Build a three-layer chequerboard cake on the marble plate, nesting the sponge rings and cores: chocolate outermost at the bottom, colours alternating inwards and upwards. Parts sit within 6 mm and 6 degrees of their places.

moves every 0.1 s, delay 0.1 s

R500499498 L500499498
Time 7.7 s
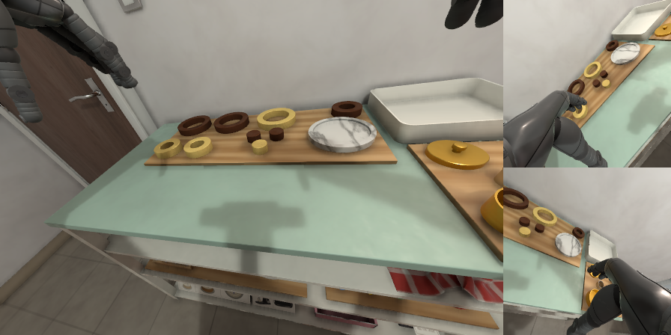C538 R535503279500600500546500589096t515488623i521606624m504606625r487607622l472604602e585491222 L446506308500600500454500411096t515512623i521394624m504394625r487393622l472396602e380506257 E529520

B501501503
B502503511
B505505522
L500499500 B507508533
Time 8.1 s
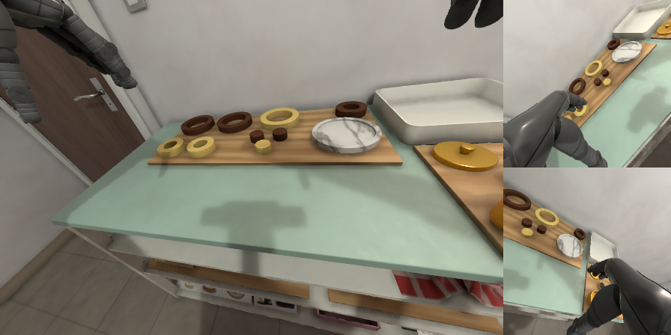C538 R535503279500600500546500589096t515488623i521606624m504606625r487607622l472604602e585491221 L445506308500600500454500411096t515512623i521394624m504394625r487393622l472396602e381506258 E529520

B509511544
R500499500 B511513553
B512515562
B513517568
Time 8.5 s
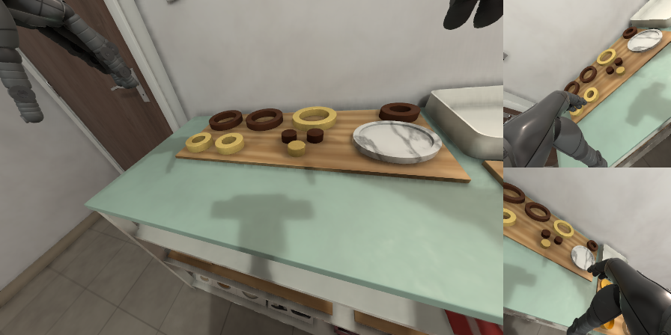C538 R535504279500600500546500589096t515488623i521606624m504606625r487607622l472604602e584491222 L446506308500600500454500411096t515512623i521394624m504394625r487393622l472396602e380506258 E529520

B514518572
B515519576
B516520577
B516520578
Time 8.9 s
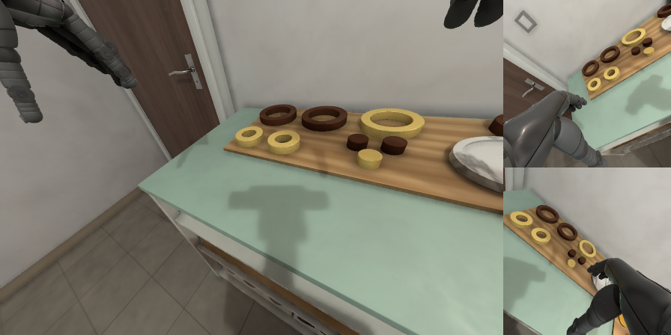C538 R535503279500600500546500589096t515488623i521606624m504606625r487607622l472604602e586491217 L446506308500600500454500411096t515512623i521394624m504394625r487393622l472396602e383506259 E529520

B515519577
B514518574
L500498497 B513517568
B512516561
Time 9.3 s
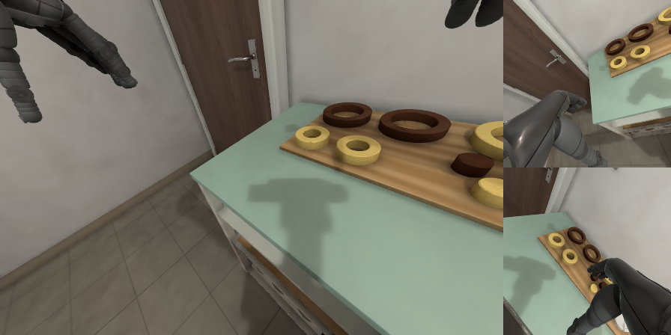C538 R535503279500600499546500589096t515488623i521606624m504606625r487607622l472604602e586491217 L446505308500600500454500411096t515512623i521394624m504394625r487393622l472396602e383506259 E529520

B511513554
B510511546
B508509535
B505506525
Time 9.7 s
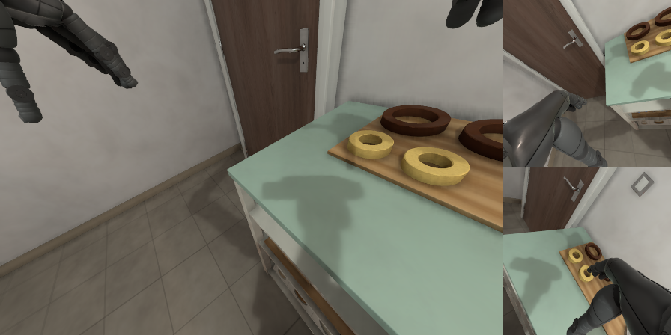C538 R535503279500600500546500589096t515488623i521606624m504606625r487607622l472604602e585491219 L446506308500600500454500411096t515512623i521394624m504394625r487393622l472396602e382506258 E529520

B503503514
hold
hold
hold
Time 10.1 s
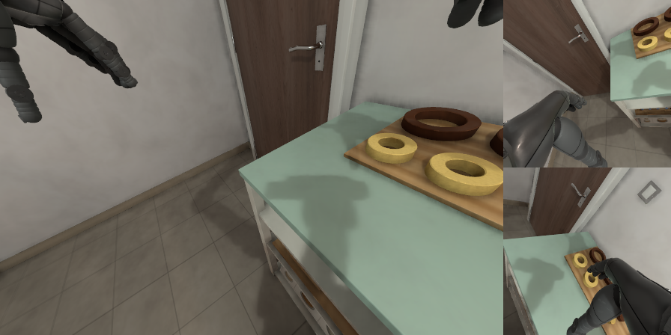C538 R535503278500600500546500589096t515488623i521606624m504606625r487607622l472604602e585491221 L446505307500600500454500411096t515512623i521394624m504394625r487393622l472396602e380506257 E529520

hold
hold
R500496498 L500496498
R499488495501500500500e498495502 L499488495501500500500e498489494
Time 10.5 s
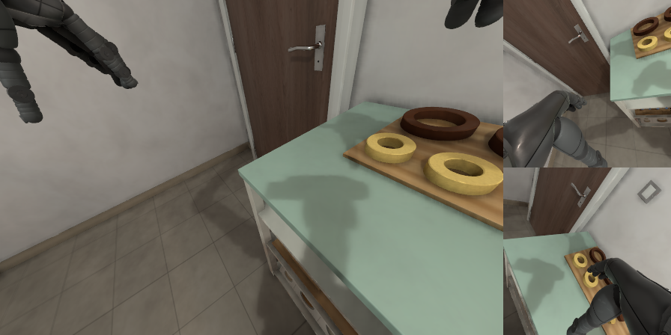C538 R535503279500600500546500589096t515488623i521606624m504606625r487607622l472604602e584491222 L446506308500600500454500411096t515512623i521394624m504394625r487393622l472396602e380506257 E529520

R498479494e497487503 L499479494e496477489
R498472494501500499500e496480500 L499472494e496469487
R500472496e495480499 L500472496501500500500e499467490
R501477500500500500500e497481499 L501476500e498470492
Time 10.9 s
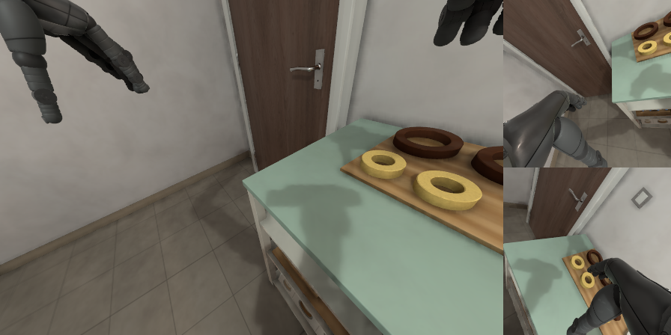C535 R537504283501600501546499589096t515488623i521606624m504606625r487607622l472604602e586496227 L448507312500600501454501411096t515512623i521394624m504394625r487393622l472396602e383508261 E529520

R502480501e498481498 L501480502e497472493
R502480501e498481497 L502480502499500500500e498472494
R502482501e498482497 L502481500e498473495
R502488502500500501500e500485498 L502487501e496476496
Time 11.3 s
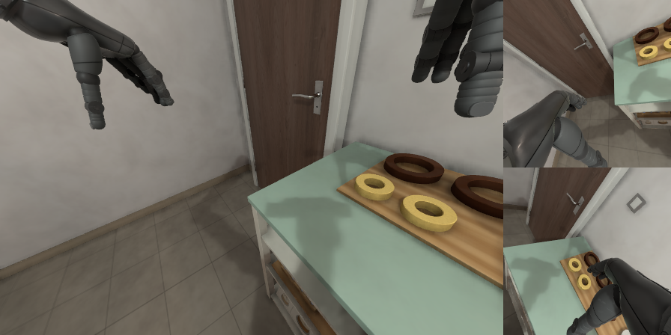C532 R542509291501600501547499588096t515488623i521606624m504606625r487607622l472604602e589502233 L454511321500600500453500412096t515512623i521394624m504394625r487393622l472396602e386509266 E529520

R503497502499500501500e502494501 L502496502500500500500e497487499
hold
hold
L501497499500500500500
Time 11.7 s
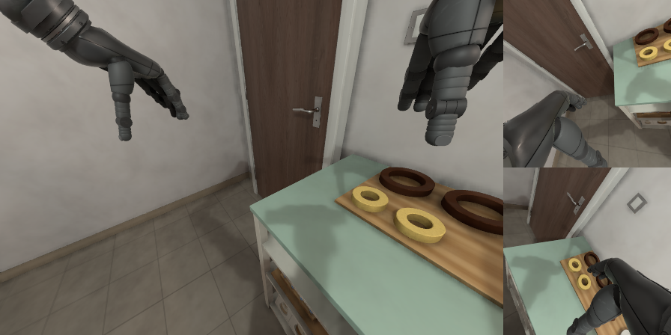C530 R545515295500600499547501588096t515488623i521606624m504606625r487607622l472604602e591505236 L456517326500600500452500412096t515512623i521394624m504394625r487393622l472396602e388508269 E529520

hold
E498500
R500498498 E484500
E456501
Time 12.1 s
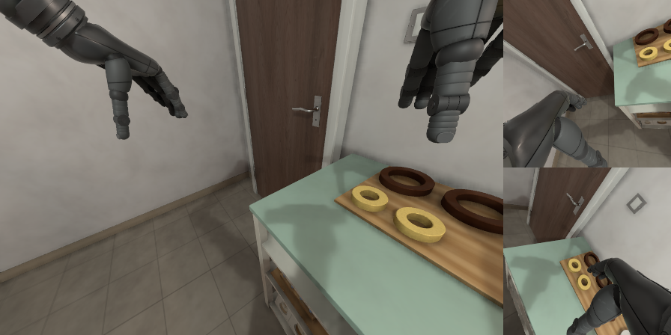C530 R544514295500600500547500588096t515488623i521606624m504606625r487607622l472604602e591505237 L456516326500600500453500412096t515512623i521394624m504394625r487393622l472396602e388508268 E529520

E422501
E391502
E370502
E360502
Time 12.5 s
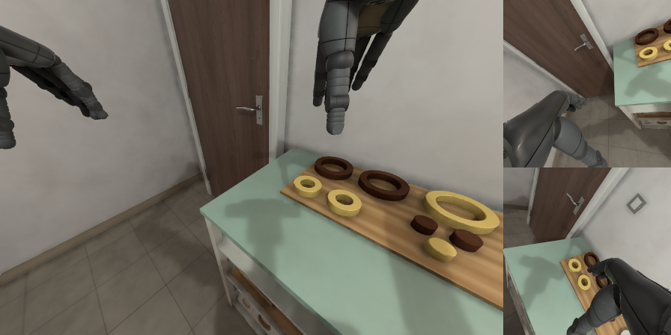C532 R519513306500600500515500599096t515488623i521606624m504606625r487607622l472604602e582504266 L425515305500600500485500401096t515512623i521394624m504394625r487393622l472396602e380507228 E509520

E363502
E379502
E407501
E443501
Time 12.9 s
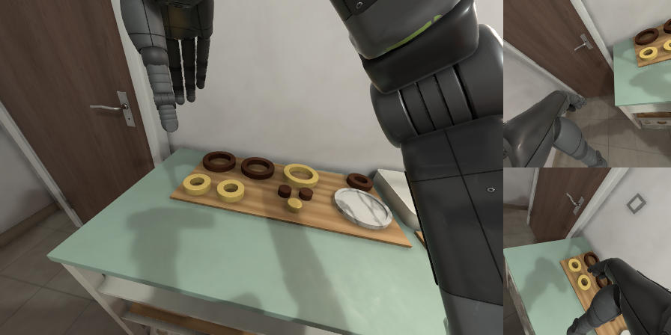C532 R473513303500600500460500592096t515488623i521606624m504606625r487607622l472604602e548504302 L394515252500600500540500408096t515512623i521394624m504394625r487393622l472396602e397507163 E476521

hold
hold
hold
hold
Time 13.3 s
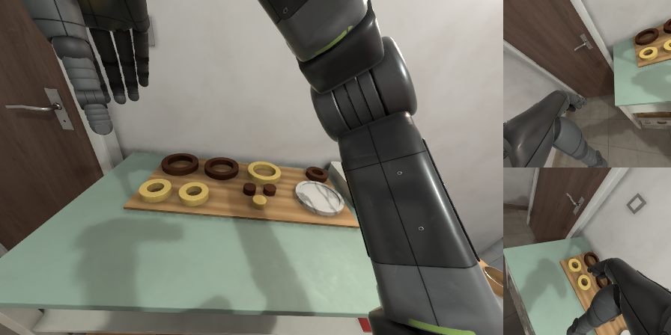C531 R462513298500600500448500585096t515488623i521606624m504606625r487607622l472604602e537504308 L391516237500600500552500415096t515512623i521394624m504394625r487393622l472396602e406508149 E468521

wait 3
Rr500499500
Ri501500500m501500500r500482501l500495503
Ri502500500r501452490l503467506
Rm502500500r502437461l507440489
Ri502500500r502455449l507442460
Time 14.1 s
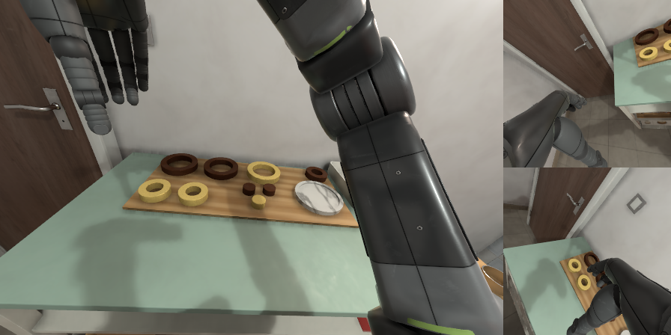C531 R462513298500600500447500585096t515488623i522605624m505606625r488572618l474584609e536504308 L391516237500600500552500415096t515512623i521394624m504394625r487393622l472396602e406508149 E468521

Rr501481459l502469454
Rr501497483l500494469
Rr501500496l501501489
R502499501t500502501i500495501m500498500r500501495l501501496
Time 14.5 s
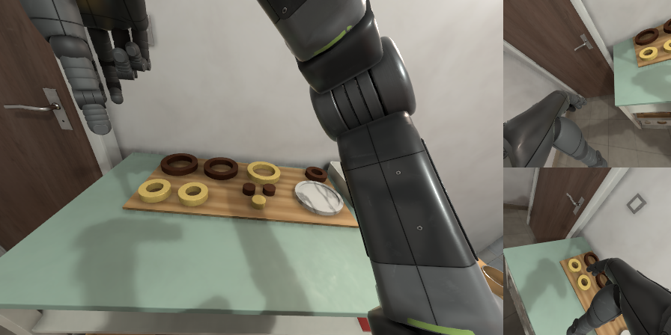C531 R462513298500600500447500585096t515488623i524605624m506606625r490539570l478539562e536504308 L391516237500600500552500415096t515512623i521394624m504394625r487393622l472396602e406508149 E468521

R503493507t500507501i500489501m500492500r500501496e505495497
R505487515501501501500t500511501i500486501m500488500e511490494
R509486528502502501500t500512501i500488500m500488500r500500499e520488494
R511490541503502501500t500512500i500489500m500488500e525490495
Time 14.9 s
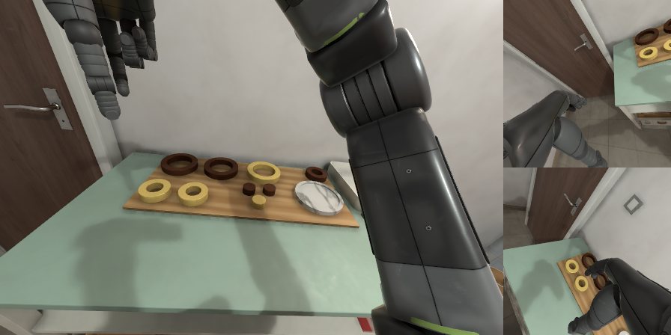C531 R463510303500600501448499585083t515497624i524593626m506597625r490540567l479539560e539502307 L391516237501600500552500415096t515512623i521394624m504394625r487393622l472396602e407508149 E468521

R513495550503503502500t500512500i500496500m500488500e524498502
R514500553504504503500t500505500i500496500m500495500
R514504553505504503500t500505500i500497500m500495500
R513508553505504503500t500503500i500498500m500499500
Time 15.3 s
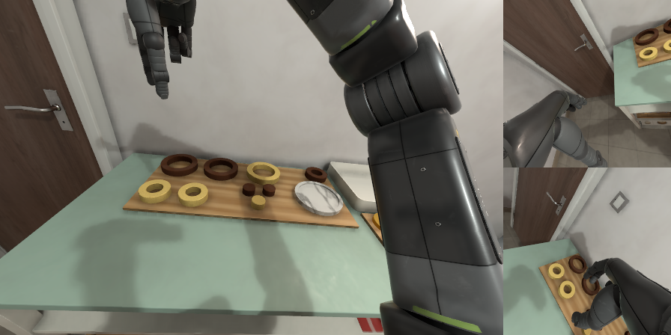C531 R468510324497600506452494588063t515508624i524585626m506585625r490540566l479539560e548501308 L391516237500600500552500415096t515512623i521394624m504394625r487393622l472396602e406508149 E468521

R513511551505505503500t500511499i500496499m500495499r500500498l500500498
R513514550506505503500t500502500i500499500m500498500r500500499l500499500
R513517549506505503500t500507500i500496500m500495500l500500499
R513521549506505502500t500496500i500501500m500501500r500500501l500500501
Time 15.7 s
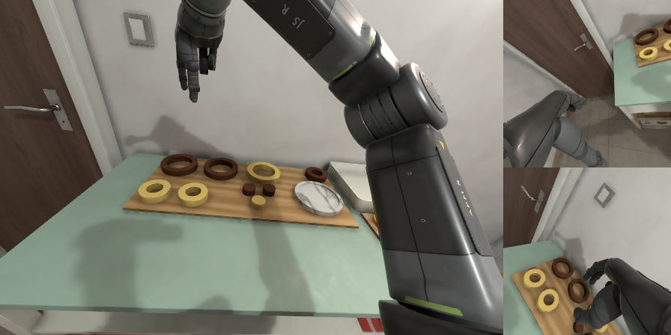C531 R472515347494599513459486590053t515514624i524582625m506582625r490540565l478539559e554508314 L391516237501600500552500415096t515512623i521394624m504394625r487393622l472396602e406508149 E468521

R512525547505505502500i500501500
R512528544505504502500
R511531542505504502500
R511534541504503502500
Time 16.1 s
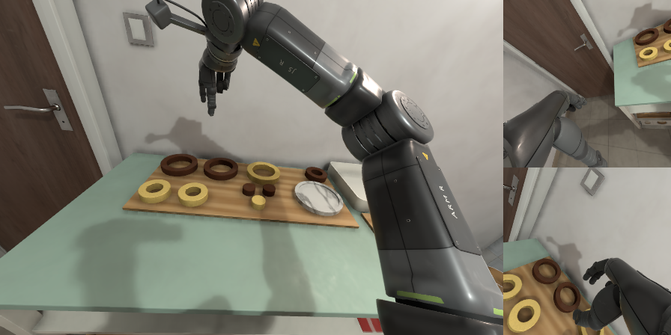C531 R477526367493598521465478591056t515511624i524582625m506583625r490540566l478539559e559516319 L391516237500600500552500415096t515512623i521394624m504394625r487393622l472396602e406508149 E468521

R510537537504503502500
R509540534503503501500
R507544530503502501500
R507546527502502501500
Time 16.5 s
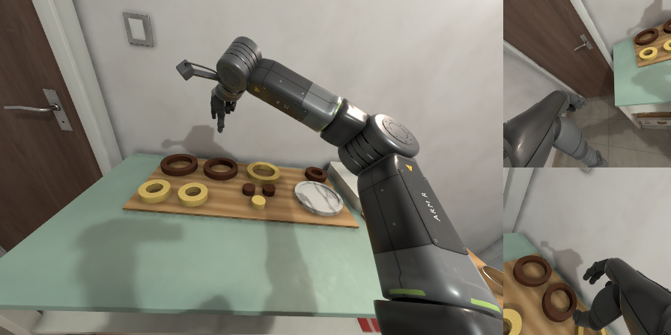C531 R480543383492596525470474592057t515511624i524582625m506583625r490540566l478539560e563526323 L391516237500600500552500415096t515512623i521394624m504394625r487393622l472396602e406508148 E468521

R506548523502501501500
R506549520502501501500 L501499499
R505551516
R504553512
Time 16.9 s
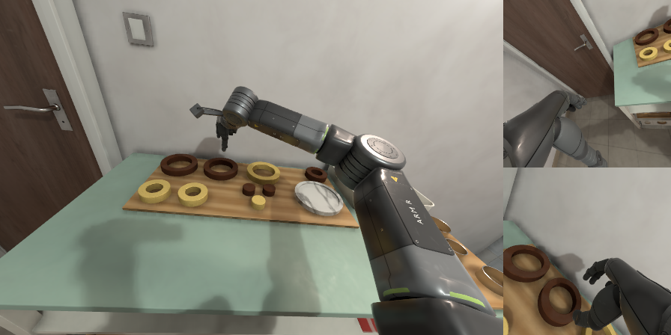C531 R482565393492596528471471591057t515511624i524582625m506583625r490540566l478539560e566536326 L391516237500600500552500415096t515512623i521394624m504394625r487393622l472396602e406508148 E468521

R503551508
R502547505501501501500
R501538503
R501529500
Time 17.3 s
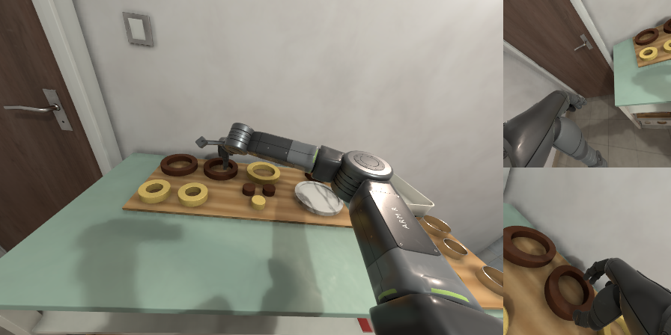C531 R483584396491596528472470591057t515511624i524582625m506583625r490540566l478539560e567546327 L391516237500600500552500415096t515512623i521394624m504394625r487393622l472396602e406508148 E468521

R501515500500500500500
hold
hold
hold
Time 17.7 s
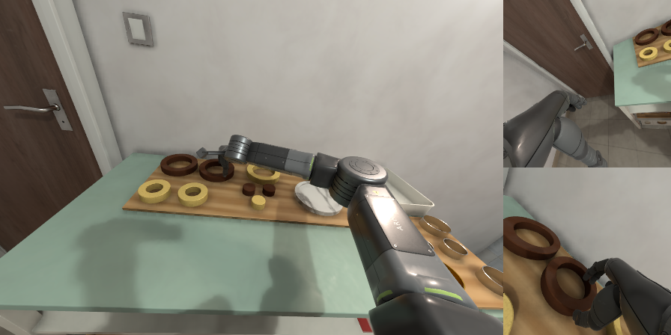C531 R483592397491595528472470591057t515511624i524582625m506583625r490540566l478539560e567550328 L391516236500600500552500415096t515512623i521394624m504394625r487393622l472396602e406508148 E468521

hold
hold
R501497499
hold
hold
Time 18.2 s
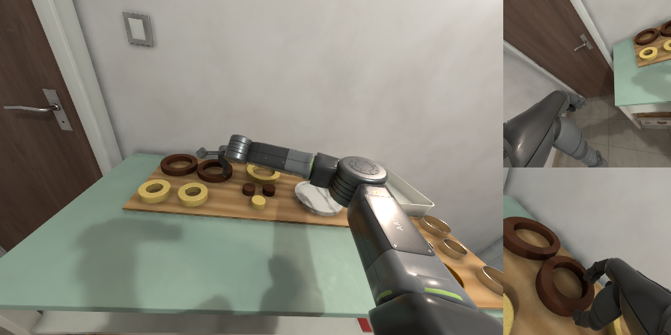C531 R483592397491596528472470591057t515511624i524582625m506583625r490540566l478539560e567550328 L391516237500600500552500415096t515512623i521394624m504394625r487393622l472396602e406508148 E468521

R501499499
hold
R501498499
R500489498
R498480496
R491484490
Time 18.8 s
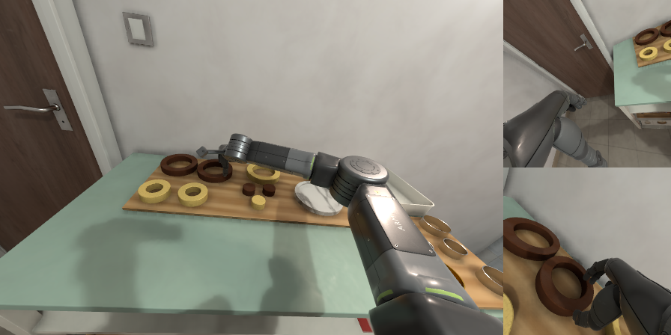C531 R483590397491596528472470591057t515511624i524582625m506583625r490540566l478539560e567549328 L391516237500600500552500415096t515512623i521394624m504394625r487393622l472396602e406508148 E468521

R484497484
R486510486
R494517493
R500514498
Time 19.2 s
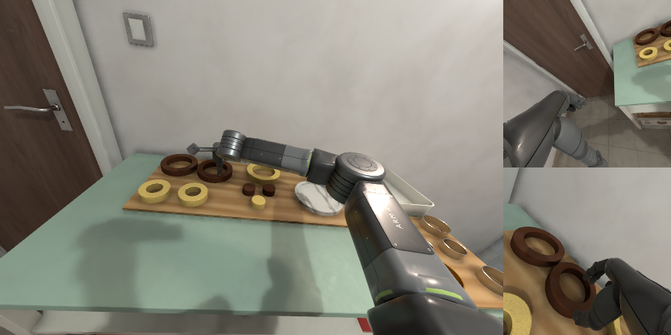C531 R478588392491595529472470591057t515511624i524582625m506583625r490540566l478539560e564548328 L391516237500600500552500415096t515512623i521394624m504394625r487393622l472396602e406508148 E468521

hold
hold
hold
R500509499500501500500t500503500i500498500m500498500
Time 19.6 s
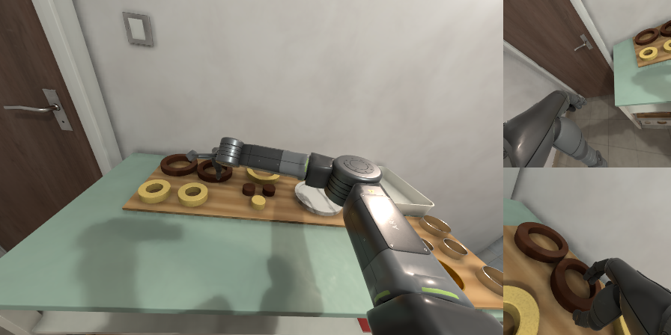C531 R478592391491595528472470591057t515511624i524582625m506583625r490540566l478539560e564550328 L391516236500600500552500415096t515512623i521394624m504394625r487393622l472396602e406508148 E468521

R500518500t500509500i500492500m500493500
R501521500t500513500i500488500m500488500
R501516500t500511500i500488500m500489500
R501508499500500500500t500510500i500488500m500489500
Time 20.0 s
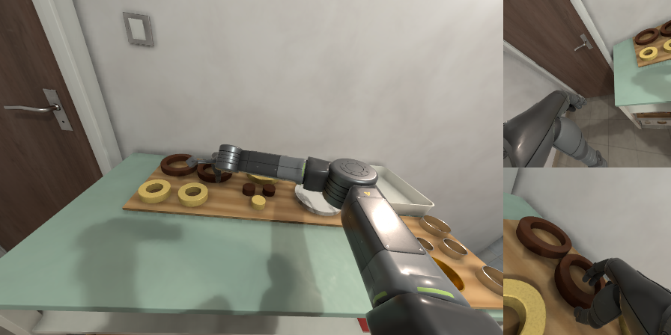C531 R478597391492596528473470592047t515516624i524578625m506579625r490540566l478539560e563552329 L391516237500600500552500415096t515512623i521394624m504394625r487393622l472396602e406508148 E468521

Rt500509500i500490500m500489500
Rt500508500i500494500m500496500
Rt500498500i500498500m501500500
Rt500502499i499497499m500499499r500500499
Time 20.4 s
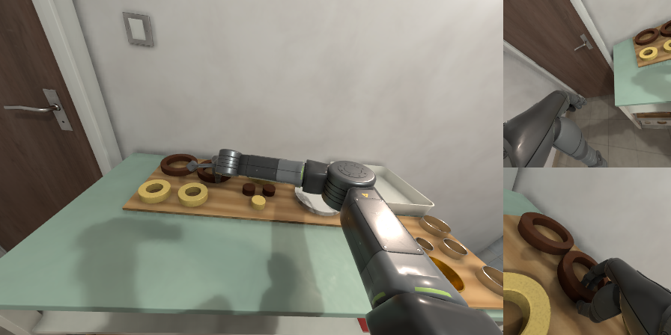C531 R478601391492596528473471592024t515527625i524565626m506566625r490540566l478539560e563553329 L391516236500600500552500415096t515512623i521394624m504394625r487393622l472396602e406508148 E468521

Rt500507498i499494498m500496498r500500497l501500497
R501498499t501509497
R502489499t501510498i499494499m500495499r500500497
R506477498i499494498r500500497l501501498
R518469495500502500500l501501498
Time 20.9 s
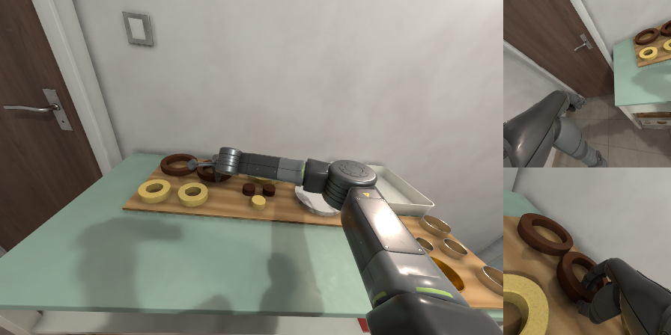C531 R478598391492596528473471592022t515528624i524564626m506565625r490540563l479539557e564553328 L391516236500600500552500415096t515512623i521394624m504394625r487393622l472396602e406508148 E468521

R532466491500504500500r500500497l500500498
R543470487500505500500r500500497l500500498e537486490
R549477486500506500500
R552483485500507500500r500501497l500501498
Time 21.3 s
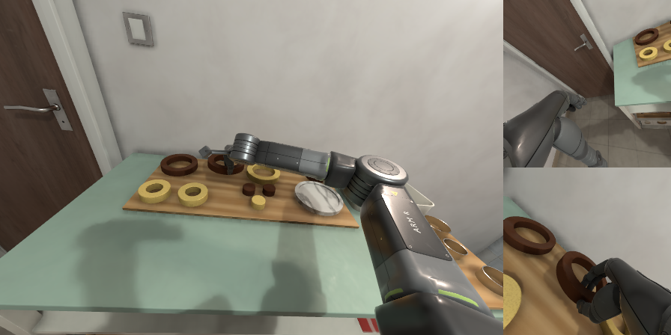C531 R492586387494596529478471593021t515528624i524563625m507565625r490540559l479540554e574547326 L391516236500600500552500415096t515512623i521394624m504394625r487393622l472396602e406508148 E468521

R552486485500508500500
R553489484500509500500
R553491484500510499500r500501499l500501498
R554493484500510499500
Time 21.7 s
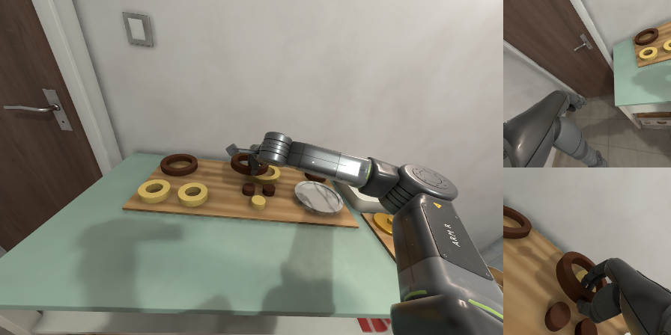C531 R514581381497596529490470595021t515528624i524563625m506564625r490541557l478541552e592547319 L391516237500600500552500415096t515512623i521394624m504394625r487393622l472396602e406508148 E468521

R553495484500510500500
R553496484500510500500r499501499
R554497484500510500500
R554499484500510500500
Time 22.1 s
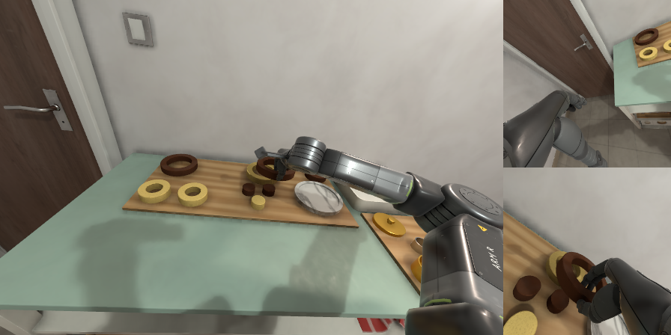C531 R534579375500596530502470596020t515529624i524563625m506564625r490542556l478542551e607550309 L391516237500600500552500415096t515512623i521394624m504394625r487393622l472396602e406508149 E468521

R553501484500509499500
R553503485500508499500
R552505485500508500500
R548509485500507500500e523517462
